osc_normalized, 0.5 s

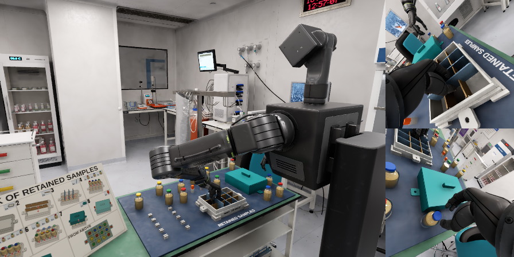R 438 -318 1010, 0 0 -100, 71 71 0, 29, tips 13 18 104, 20 60 106, 5 60 105, -8 34 56, -18 33 50. L 411 96 947, 0 -3 -100, -5 100 -3, 0, tips 13 -34 105, 20 -45 105, 6 -46 105, -8 -35 51, -18 -34 46. Base. Camera -328 695 1515, 82 -53 -22, -54 -84 1

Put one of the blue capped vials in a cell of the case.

[-0.008, 0.004, -0.120, 0.000, 0.000, 0.000, 0.55, -0.001, 0.035, -0.003, 0.000, -0.049, 0.000, 0.000, -0.040, 0.000, 0.000, 0.000, 0.000, 0.000, 0.000, 0.000, 0.003, 0.001, -0.072, 0.000, 0.000, 0.000, 0.97, -0.006, 0.037, 0.008, 0.005, -0.026, 0.008, 0.002, -0.016, 0.002, 0.000, 0.000, 0.000, 0.000, 0.000, 0.000, 0.000, 0.000, 0.000]
